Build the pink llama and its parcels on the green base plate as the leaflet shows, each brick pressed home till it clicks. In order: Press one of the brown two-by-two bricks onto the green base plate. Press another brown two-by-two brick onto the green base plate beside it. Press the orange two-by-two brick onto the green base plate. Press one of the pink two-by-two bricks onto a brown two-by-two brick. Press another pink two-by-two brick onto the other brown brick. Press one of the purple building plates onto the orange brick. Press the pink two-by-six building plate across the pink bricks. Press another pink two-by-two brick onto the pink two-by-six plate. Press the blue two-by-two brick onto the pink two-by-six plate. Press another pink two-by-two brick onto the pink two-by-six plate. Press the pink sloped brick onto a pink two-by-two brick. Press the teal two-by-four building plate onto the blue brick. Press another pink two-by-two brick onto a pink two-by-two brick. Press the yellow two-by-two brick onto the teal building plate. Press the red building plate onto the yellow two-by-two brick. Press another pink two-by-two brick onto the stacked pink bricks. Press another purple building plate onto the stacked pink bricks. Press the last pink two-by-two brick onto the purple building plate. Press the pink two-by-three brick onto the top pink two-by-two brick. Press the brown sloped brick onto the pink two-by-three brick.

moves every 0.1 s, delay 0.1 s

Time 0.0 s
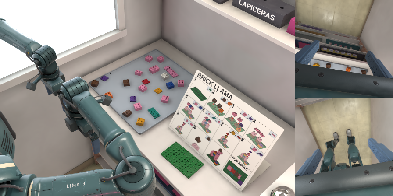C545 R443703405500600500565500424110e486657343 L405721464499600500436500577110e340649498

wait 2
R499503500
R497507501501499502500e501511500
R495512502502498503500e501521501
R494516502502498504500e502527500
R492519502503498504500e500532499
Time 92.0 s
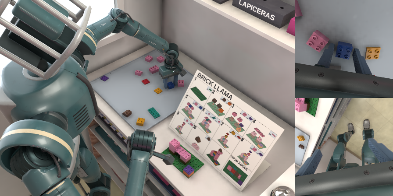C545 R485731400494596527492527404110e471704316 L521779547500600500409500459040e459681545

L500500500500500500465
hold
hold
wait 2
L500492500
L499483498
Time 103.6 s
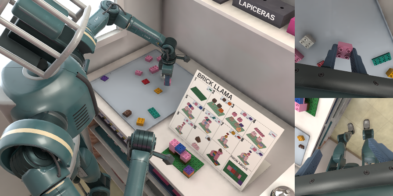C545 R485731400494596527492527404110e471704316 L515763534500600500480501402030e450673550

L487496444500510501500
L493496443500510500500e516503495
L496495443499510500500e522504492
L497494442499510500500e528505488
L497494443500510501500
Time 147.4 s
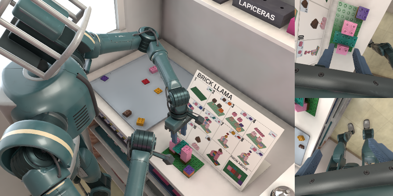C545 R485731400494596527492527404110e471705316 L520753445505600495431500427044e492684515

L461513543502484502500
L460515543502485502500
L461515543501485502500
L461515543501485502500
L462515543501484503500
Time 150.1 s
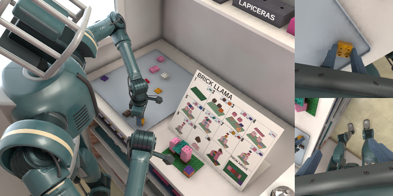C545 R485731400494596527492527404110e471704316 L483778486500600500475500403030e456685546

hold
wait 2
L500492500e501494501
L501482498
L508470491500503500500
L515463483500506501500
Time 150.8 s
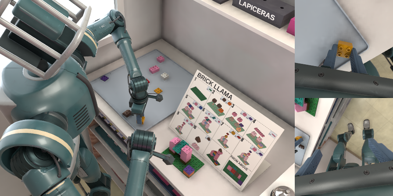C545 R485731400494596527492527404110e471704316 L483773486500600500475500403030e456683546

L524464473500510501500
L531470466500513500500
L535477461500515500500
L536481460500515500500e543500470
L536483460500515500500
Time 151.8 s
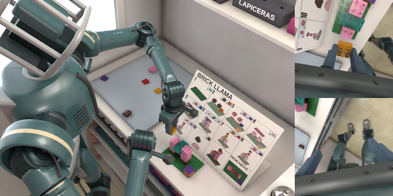C545 R485731400494596527492527404110e471704316 L516749449499600500433500426030e489681521

L522512476499508499500
L511516489499504500500
L503512498
hold
hold
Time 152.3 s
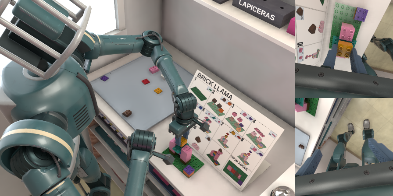C545 R485731400494596527492527404110e471704316 L524755441500600500426499433030e495684508

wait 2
L500504501501500499500
L500507501
L500506500
L500502500
hold
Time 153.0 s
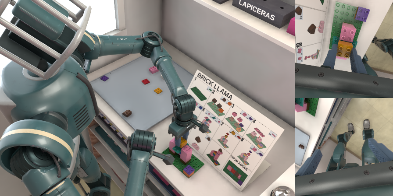C545 R485731400494596527492527404110e471704316 L524757441500600500426501433030e495685508

L500500500
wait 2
L500502500
L500504500
L500505500
L500505500
hold
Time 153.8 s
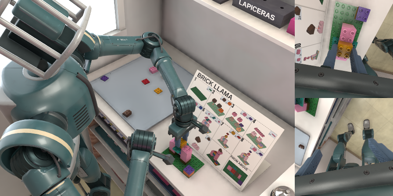C545 R485731400494596527492527404110e471704316 L524758441500600500426501433030e495686508

hold
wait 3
L500502499
L500504499
hold
hold
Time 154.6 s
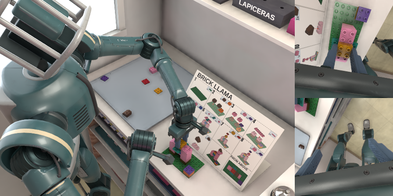C545 R485731400494596527492527404110e471704316 L524759441500600500426501433030e495687508

L499501500
hold
L499502500
L500505500
L500508501
L499510501
L499510501
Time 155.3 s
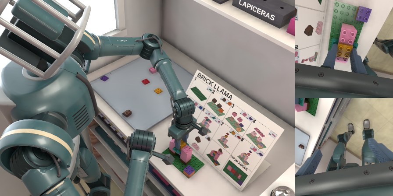C545 R485731400494596527492527404110e471704316 L524760441501600500426501433030e495687507

L499510501
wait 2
L499506501
L499502501500500500514
L499501501
hold
L500499500
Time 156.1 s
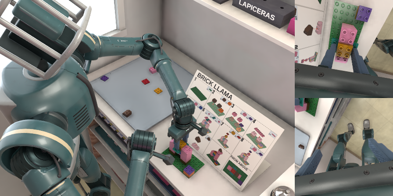C545 R485731399494596527492527404110e471704316 L524761441501600500426501433041e494687508

L500498500
L501492500
L500484502
L497476511
L493473524
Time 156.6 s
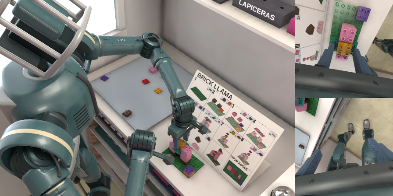C545 R485731400494596527492527404110e471704316 L524757441501600500426501433044e495686508

L489481538500501500500e484484535
L485495548
L484504553500502501500
L484507553500502501500
L484509553501502501500
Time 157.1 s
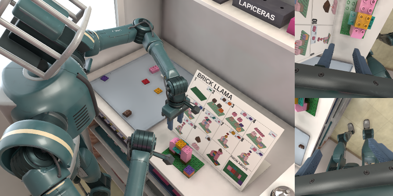C545 R485731400494596527492527404110e471704316 L518751461501600500425501434044e485680526

L484509553501502500500
L484509553500502500500
L484509553500502500500
L484509553500502500500
L485508553500502500500
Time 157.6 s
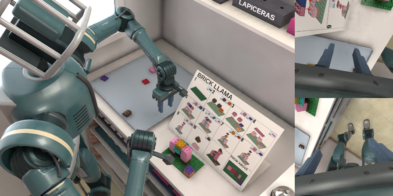C545 R485731400494596527492527404110e471704316 L510755488501600500422501437044e464677543

L485508553500502501500
L484508553500502501500
L484509552500502500500
L484508552501502500500
L484508553501502500500
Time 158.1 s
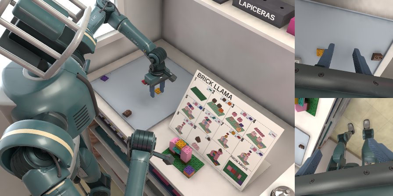C545 R485731400494596527492527404110e471704316 L502759515500600500420500440044e444672552

L484508552500502500500
L484509553500503500500
L485510552
L485513550500502500500
L486515545
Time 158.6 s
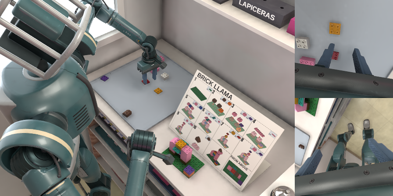C545 R485731400494596527492527404110e471704316 L493764542500600500418500443044e432667554

L490516532
L495514518501501500500
L499509506
L500503501
L500500500
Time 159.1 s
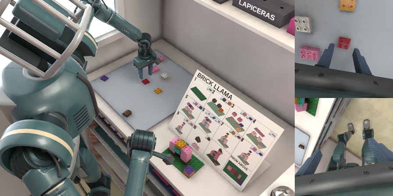C545 R485731400494596527492527404110e471704316 L489771557500600500417500445044e432667554

hold
L500501500
L500507500
L500515500
L500520500
L500520500
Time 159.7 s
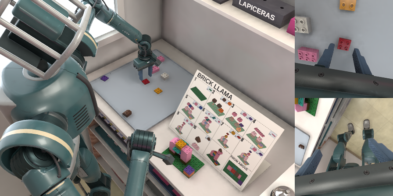C545 R485731400494596527492527404110e471704316 L489775557500600500417500445044e435669554

L499514500
L500508500
hold
hold
hold
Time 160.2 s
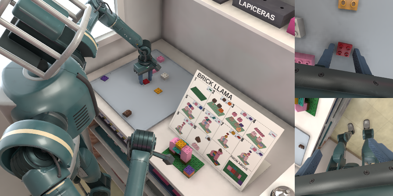C545 R485731400494596527492527404110e471704316 L489780557500600500417500445044e437671553

L500500500500500500460
L500500500500500500460
L500500500500500500460
L500500500500500500466
hold
hold
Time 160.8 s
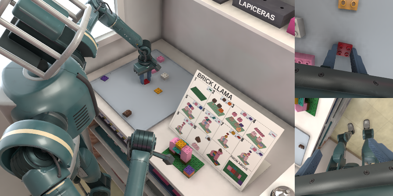C545 R485731400494596527492527404110e471704316 L489780557500600500417500445030e437671553

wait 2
L500492500
L501483498
L504472489
L507466477500499500500
L511469464
L514477454499498500500
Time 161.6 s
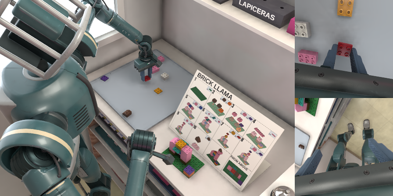C545 R485731400494596527492527404110e471704316 L490770552500600500417500444030e432667554

L516486448499498500500
L516490448500498501500
L516492447500498500500
L517492447500498500500
L516492446499498500500
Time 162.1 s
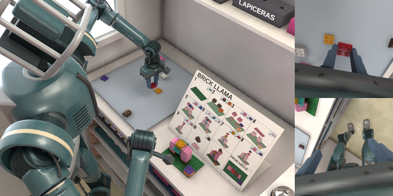C545 R485731400494596527492527404110e471704316 L498762527500600501419500442030e438670553

L516492447499498500500
L516492447500498500500e536511488
L517492446500498500500
L517491446500498500500
L515492447499498500500
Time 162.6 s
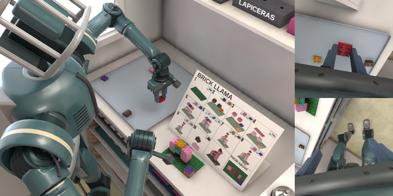C545 R485731400494596527492527404110e471704316 L507757499500600500421500439030e455677548

L516492448499498500500
L516492447500498500500
L516492446500498500500e541507467
L516492446500498500500
L516492447500498500500
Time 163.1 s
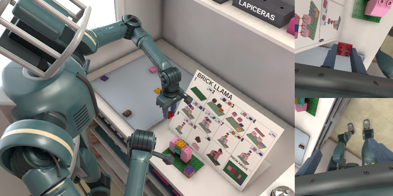C545 R485731400494596527492527404110e471704316 L515753472500600500423500436030e476683534

L516494448499498500500
L516498449499498500500
L515502453
L510508467500499499500
L506511482
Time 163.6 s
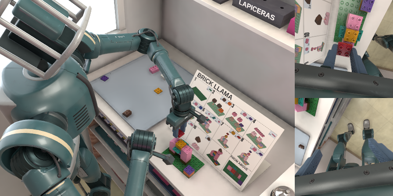C545 R485731400494596527492527404110e471704316 L523751445499600500425499434030e492686513

L502509494
hold
hold
hold
hold
L499503500
